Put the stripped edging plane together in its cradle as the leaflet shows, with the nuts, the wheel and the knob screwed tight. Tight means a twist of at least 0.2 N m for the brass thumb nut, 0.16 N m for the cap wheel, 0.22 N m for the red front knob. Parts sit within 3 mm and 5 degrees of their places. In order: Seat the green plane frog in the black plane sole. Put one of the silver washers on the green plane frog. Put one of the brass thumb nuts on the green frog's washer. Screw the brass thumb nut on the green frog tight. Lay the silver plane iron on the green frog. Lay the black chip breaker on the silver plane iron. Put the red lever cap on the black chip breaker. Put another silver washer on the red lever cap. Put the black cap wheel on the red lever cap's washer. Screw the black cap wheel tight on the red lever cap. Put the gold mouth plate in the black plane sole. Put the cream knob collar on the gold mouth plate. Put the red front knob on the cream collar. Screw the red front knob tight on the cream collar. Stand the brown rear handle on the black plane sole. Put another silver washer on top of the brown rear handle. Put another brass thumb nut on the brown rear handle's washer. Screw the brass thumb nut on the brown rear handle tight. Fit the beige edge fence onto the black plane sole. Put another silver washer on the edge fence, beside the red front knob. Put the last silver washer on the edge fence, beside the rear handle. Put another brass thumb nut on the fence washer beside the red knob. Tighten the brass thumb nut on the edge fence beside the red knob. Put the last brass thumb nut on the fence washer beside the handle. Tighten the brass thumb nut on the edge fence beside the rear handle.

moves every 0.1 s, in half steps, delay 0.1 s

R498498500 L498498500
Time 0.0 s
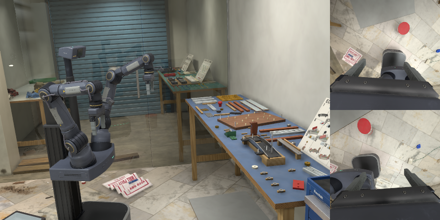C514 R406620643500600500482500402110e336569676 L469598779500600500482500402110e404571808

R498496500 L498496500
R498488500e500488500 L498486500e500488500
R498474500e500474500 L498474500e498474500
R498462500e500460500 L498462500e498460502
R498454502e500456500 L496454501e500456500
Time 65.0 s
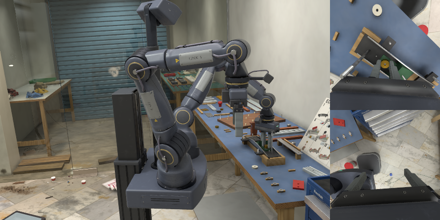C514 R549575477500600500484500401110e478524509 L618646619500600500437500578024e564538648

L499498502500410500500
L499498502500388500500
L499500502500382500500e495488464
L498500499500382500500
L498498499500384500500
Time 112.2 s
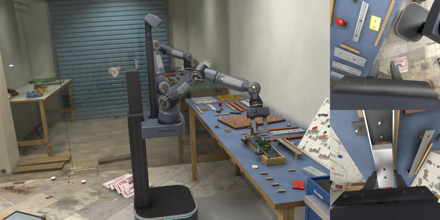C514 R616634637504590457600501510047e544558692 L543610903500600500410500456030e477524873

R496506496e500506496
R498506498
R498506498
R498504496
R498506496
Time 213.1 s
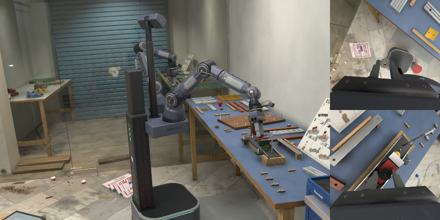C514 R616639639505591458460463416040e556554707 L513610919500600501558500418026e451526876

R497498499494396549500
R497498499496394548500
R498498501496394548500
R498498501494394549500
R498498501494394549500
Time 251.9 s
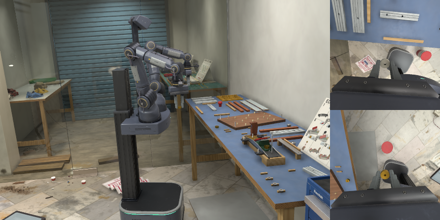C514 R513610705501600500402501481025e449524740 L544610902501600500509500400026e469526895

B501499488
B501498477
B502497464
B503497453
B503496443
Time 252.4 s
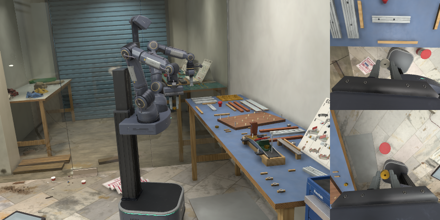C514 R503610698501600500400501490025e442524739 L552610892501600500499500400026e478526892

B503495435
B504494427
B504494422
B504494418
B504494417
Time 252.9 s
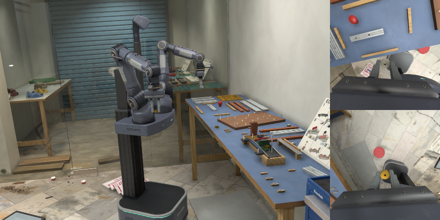C514 R473610687501600500401501516025e424524742 L570610861501600500474500404026e498526881

B504494416
B504494420
B504494424
B504494427
B503495435
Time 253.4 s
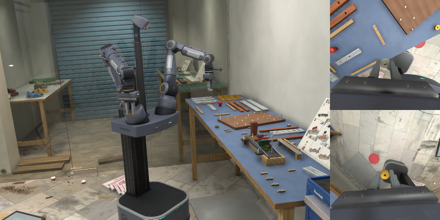C514 R438610683501600500410501543025e406524750 L579610824501600500448500415026e516526863

B502496444
B502497454
B502498465
B502498477
B501499488
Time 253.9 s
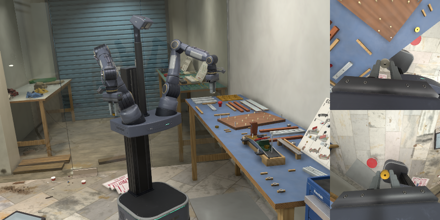C514 R419610686501600500417501556025e398524757 L580610803501600500435500424026e523526852

B501501491
B503505483
B507509468
B511512453
B514515441
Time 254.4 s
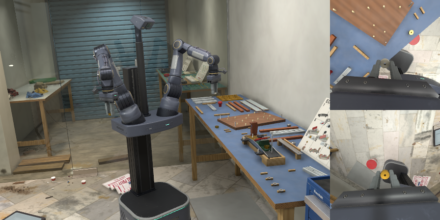C514 R412610690500600500423501563025e398524762 L583610792501600500429500430026e531526845

B515517433
B516518426
B518519421
B518518424
B517518428
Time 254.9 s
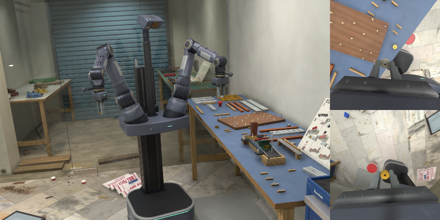C514 R395610704500600500443501582025e401524776 L588610754500600500412500452026e550526822

B514516435
B512513446
B509510458
B506506474
hold
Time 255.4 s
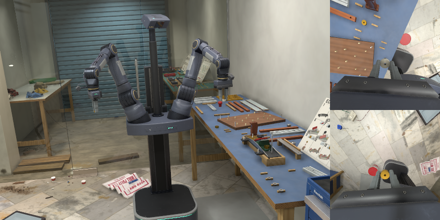C514 R387610713500600500456500590025e405524785 L586610734500600500406500466026e560526804

hold
hold
hold
hold
L501496496
L506494487500502500500
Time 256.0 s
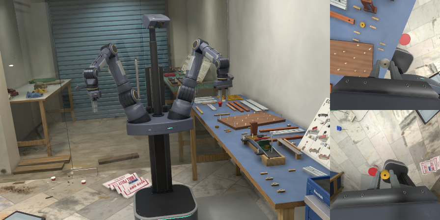C514 R387610713500600500456500590025e405524785 L585610734500600499406500466026e560526804

L515504465500504500500
L525518439500506500500
L534530413500508500500
L542534398500510500500
L546536391499512499500
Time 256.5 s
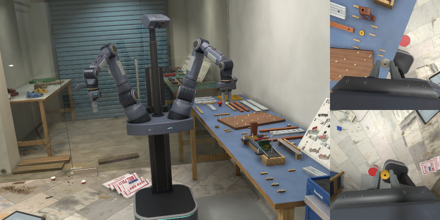C514 R387610713500600500456501590025e405524785 L591613719500600500404500471026e560525781

L546536388499512499500
L544536390499510499500
L546536388499510499500
L544536392497512500500
L544536390497512500500
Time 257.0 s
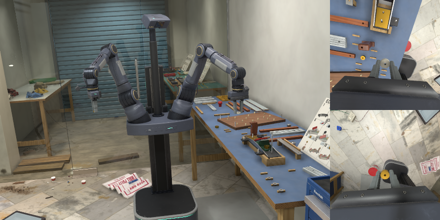C514 R387610713500600500456501590025e405524785 L602623691500600500402500480026e563536748

L543534397500510500500
L541532403500510500500
L532532422497508500500
L523530443497506500500
L512524471
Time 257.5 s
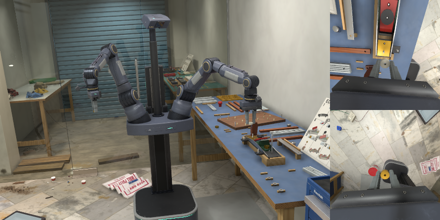C514 R387610713500600500456500590025e405524785 L613633666499600500401499489026e570557729

L505520488
L501510499
hold
hold
L499498501
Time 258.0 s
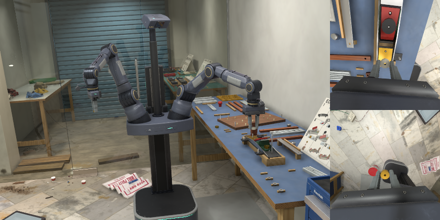C514 R387610713500600500456500590025e405524785 L613636664500600500401500490026e571560727

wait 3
L499500504
L499504504
L498506506
L498510506
L499510507
L499510507
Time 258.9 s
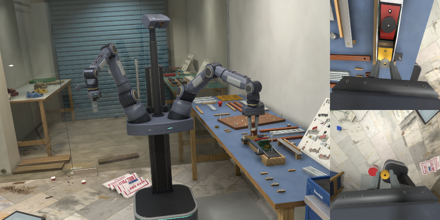C514 R387610713500600500456500590025e405524785 L613638665500600500401500490026e570560728

L499508507
L498508506
L498508506
L499508507499500499500
L499508507
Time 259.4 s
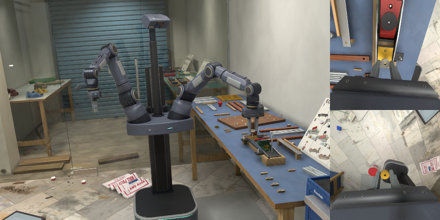C514 R387610713500600500456500590025e405524785 L613640666500600500401500490026e570559728

L499508504
L499508504
L499508504
L500508503
L499508501
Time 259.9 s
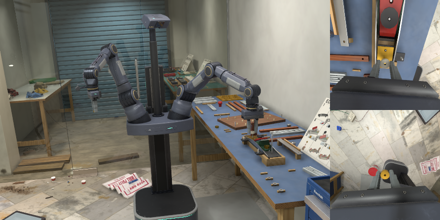C514 R387610713500600500456500590025e405524785 L613643667500600499401500490026e570559728

L499508501
L499508501
L500510503
L500510503
L500512503
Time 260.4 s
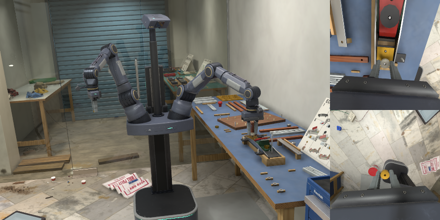C514 R387610713500600500456500590025e405524785 L613646667500600499401500490026e571560728

L499510501
L499510501
L499508501
L499506501
hold
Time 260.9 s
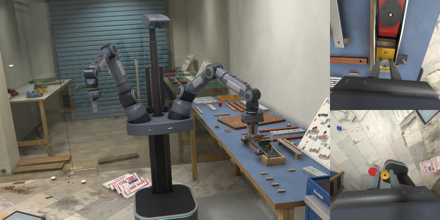C514 R387610713500600500456500590025e405524785 L613648667500600499401500490026e571561727

hold
L500500503500500500514
L500500503500500500509
hold
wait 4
L500498500
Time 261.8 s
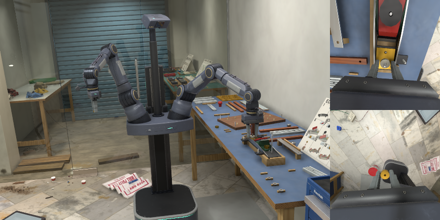C514 R387610713500600500456500590025e405524785 L613649667500600500401500490035e571561727

L500494500
L499482501
L496466504
L484442515
L469426532
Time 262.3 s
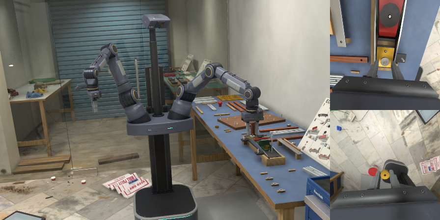C514 R387610713500600500456500590025e405524785 L612643667500600500401500490035e570558729

L459418544
L455430548
L460446542
L469460532
L476468524
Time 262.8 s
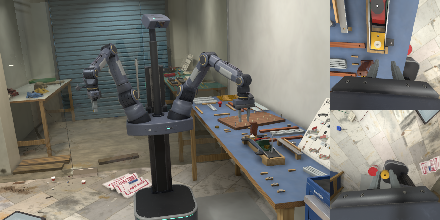C514 R387610713500600500456500590025e405524785 L601626678500600499401500490035e564542741

L476470524
L468456533
L459442544
L457440545
L463450539503500500500
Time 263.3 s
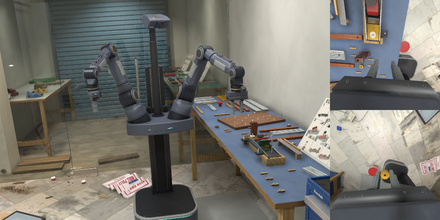C514 R387610713500600500456500590025e405524785 L594615686500600499401500490035e560533753

L472464529
L483478517
L491490510
hold
hold
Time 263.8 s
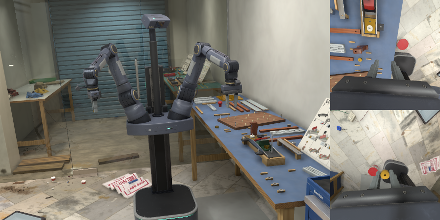C514 R387610713500600500456500590025e405524785 L589610690501600501401501490035e558530758

hold
B500499502
B498498510
B496495522
B494493535
B492490546
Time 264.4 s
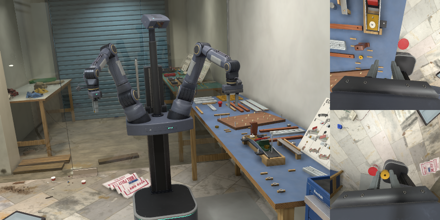C514 R390610709500600500452500587025e404524782 L593610697500600501401501484035e558530764

B491488556
B489486563
B488484572
B487483576
B487481582
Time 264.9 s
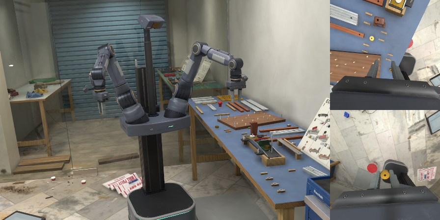C514 R405610695500600500433500574025e401524769 L605610731500600501408500462035e556530787

B487481583
B487481582
B487482580
B487482579
B488484572
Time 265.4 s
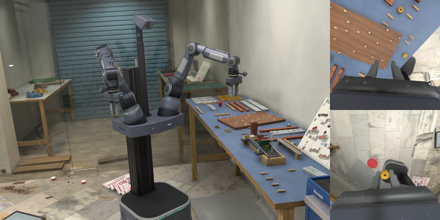C514 R429610682500600500413500549025e402524753 L608610778500600501424500435035e545530814

B489486565
B491488555
B493490546
B494492535
B496495523
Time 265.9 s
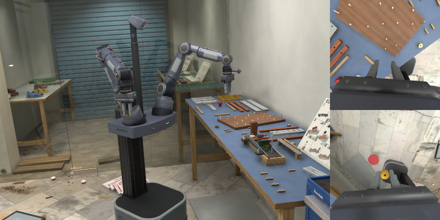C514 R443610679500600500406500535025e405524742 L604610802500600501435500424035e534530830

B498498510
hold
hold
hold
hold
L499502518500500500518
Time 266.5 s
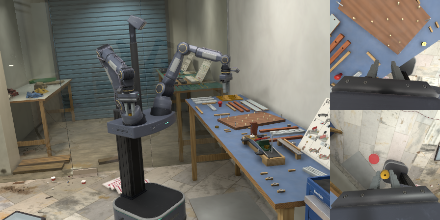C514 R444610679500600500406500533025e406524742 L604610805500600501437500423035e533530831

L500510538
L503520572
L502526598
L506532620
L506536626
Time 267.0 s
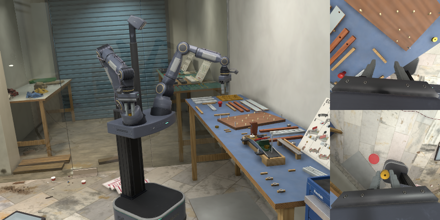C514 R444610679501600500406500533025e406524742 L605616824500600501437500422053e533530838

L506536628500502500500
L504534628
L504534630
L504536630
L506536626
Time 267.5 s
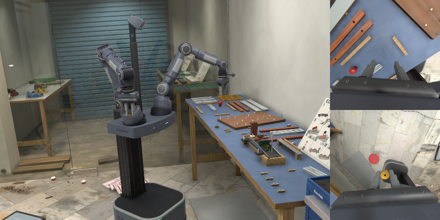C514 R444610679501600500406500533025e406524742 L607626860499600500436500423053e537533845

L504536628
L506534630500500498500
L506534628
L504534620
L503532608500502500500
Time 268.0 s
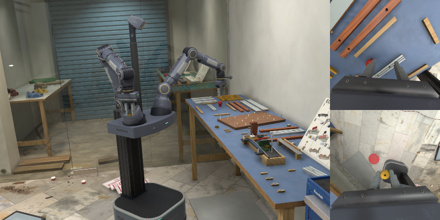C514 R444610679500600500406500533025e406524742 L608635889500600500436500423053e547542854

L501532586
L502534560
L500530532
L499524512
L498512500
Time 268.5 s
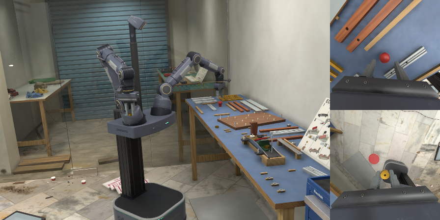C514 R444610679500600500406500533025e406524742 L609643903500600499435499424053e553551860

L498504498
hold
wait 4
L496496500
hold
hold
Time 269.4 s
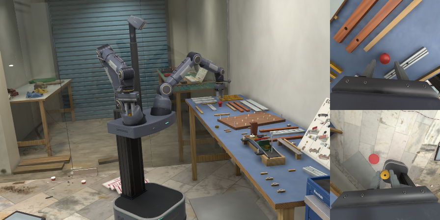C514 R444610679500600500406500533025e406524742 L609643903500600500435500424053e553550860

hold
L498510500
L498522500
L498534500
L498538500502500498500
L498540500
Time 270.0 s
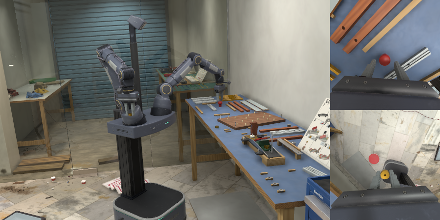C514 R444610679500600500406500533025e406524742 L609650903500600500435500424053e555553861

L498534500
L498524502
L498514500
L498506500
hold
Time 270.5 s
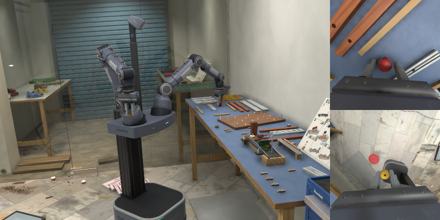C514 R444610679500600500406500533025e406524742 L609656903500600500435501424053e556555861

hold
L498498500500500500460
L498498500500500500460
L498498500500500500460
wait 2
L498498500500500500460
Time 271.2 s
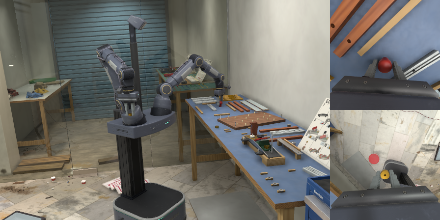C514 R444610679500600500406500533025e406524742 L609656903500600500435501424037e556556861

L498498498500500500490
L498498500500500500490
L498498500500500500490
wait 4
L498484498
L494466496
L479440489
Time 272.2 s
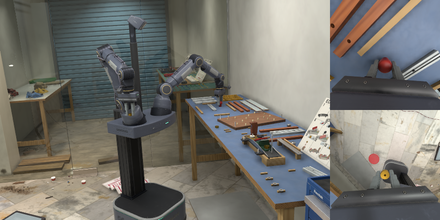C514 R444610679500600500406500533025e406524742 L609654902500600500435500424036e555554861

L463422480e456442477
L452414473e444432473
L448414469e436434478
L454430475e443446486
L463444480
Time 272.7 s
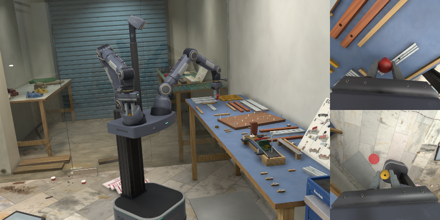C514 R444610679500600500406500533025e406524742 L599635897501600501435501424036e541538856

L475460486
L479468489
L475460486498500500500
L467448480
L456430475
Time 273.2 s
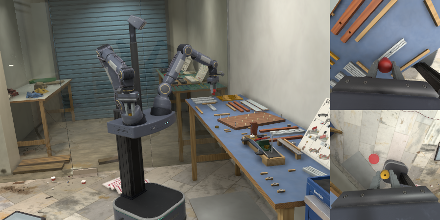C514 R444610679500600500406500533025e406524742 L593624893500600500435500424036e531531854

L450422471
L454426473
L463442478
L475462488
L486476493
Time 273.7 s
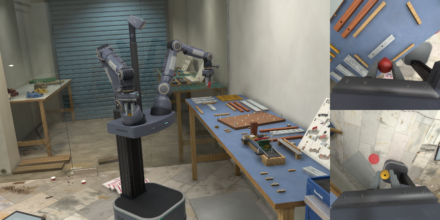C514 R444610679500600500406500533025e406524742 L582608886501600500435500424036e514525856

L494488496
hold
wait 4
L498500500
hold
hold
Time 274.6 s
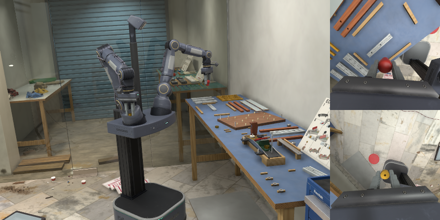C514 R444610679500600500406500533025e406524742 L581606886500600500435500424036e512525856

hold
B500498501
B500494504
B500487509
L498498498 B499480514
B499473518
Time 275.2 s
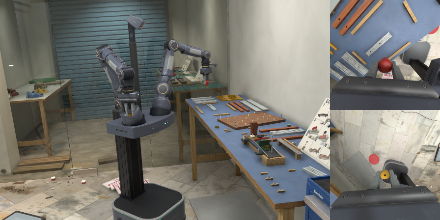C514 R444610674500600500405500530025e404524737 L575606885500600500438500422036e508525854

B500466522
B500460527
B500454531
B500449535
B500444538
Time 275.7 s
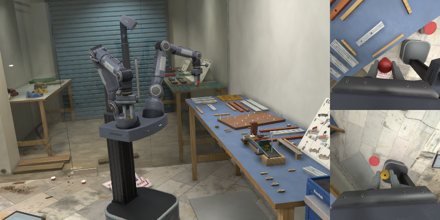C514 R444610659500600500402500521025e398524716 L555606881500600500445500416036e490525842

B500439541
B500434544
B501431546
B501426550
B501426550
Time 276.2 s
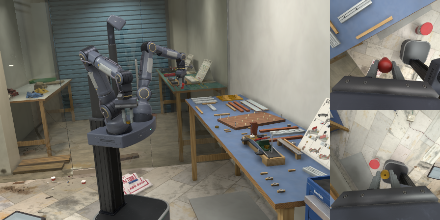C514 R447610632500600500400500505025e393524682 L521606869500600500459500409036e463525821

B501424551
B501424551
B501422552
B501423551
B501424551
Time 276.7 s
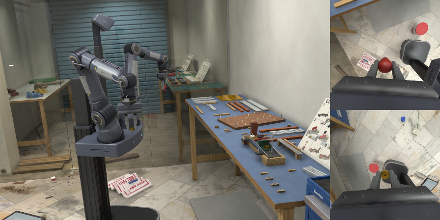C514 R455610602500600500401501487025e393524642 L485606849500600500476500403036e437525791

B501425551
B501429548
B501431546
B501433545
B501438541
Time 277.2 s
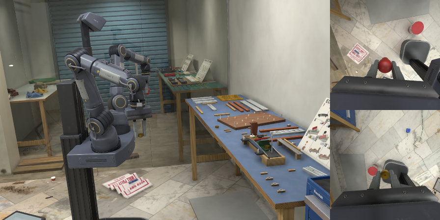C514 R469610574500600500405501469025e400524605 L453606822500600500495500400036e418525760

B500444537
B500448535
B500454532
B500461526
B499467522
